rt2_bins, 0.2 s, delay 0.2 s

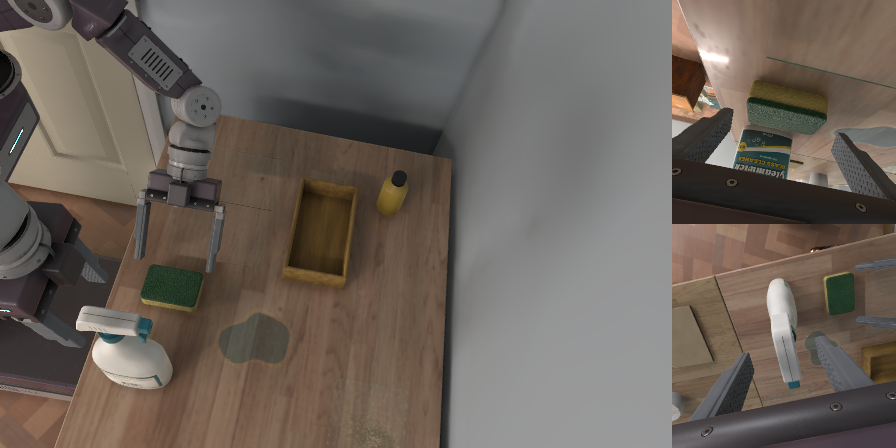R 460 -256 301, 17 0 -98, -2 100 0, 70. L 490 -73 63, 0 -74 -67, 100 0 0, 110. Camera 704 -459 960, 5 49 -87, 98 14 13

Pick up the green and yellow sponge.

0 128 128 128 128 128 128 93 128 118 116 128 128 128 0
